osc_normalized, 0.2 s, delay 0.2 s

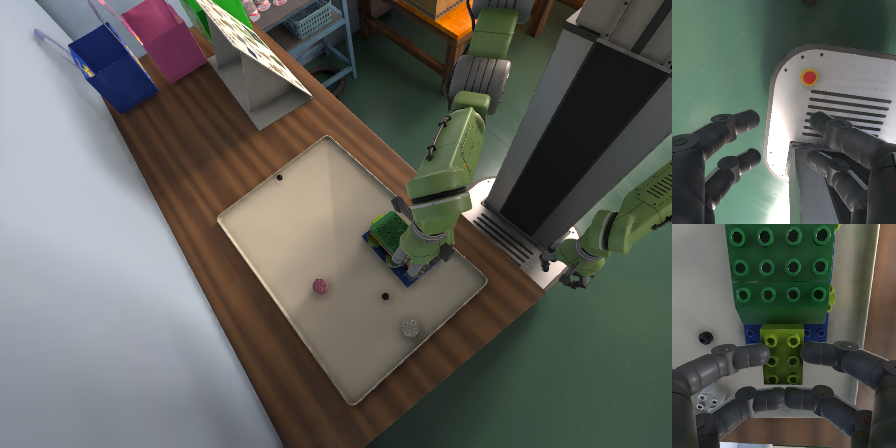R 442 -12 830, 5 -1 -100, -100 4 -5, 21, tips 18 -17 130, 18 20 131, -18 6 127, -18 -6 127. L 124 192 559, 0 0 -100, 11 -99 0, 40, tips 18 28 146, 18 -28 146, -18 -28 146, -18 28 146. Base. Camera 640 134 1516, -16 -43 -89, -76 62 -17

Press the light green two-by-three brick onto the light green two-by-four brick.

[-0.003, -0.001, -0.007, 0.000, 0.000, 0.000, 0.90, 0.000, 0.000, 0.000, 0.000, -0.006, -0.009, 0.000, 0.000, 0.000, 0.000, 0.000, 0.000, 0.000, 0.000, 0.000, 0.000, 0.000, 0.000, 0.36, 0.000, 0.000, 0.000, 0.000, 0.000, 0.000, 0.000, 0.000, 0.000, 0.000, 0.000, 0.000, 0.000, 0.000, 0.000]
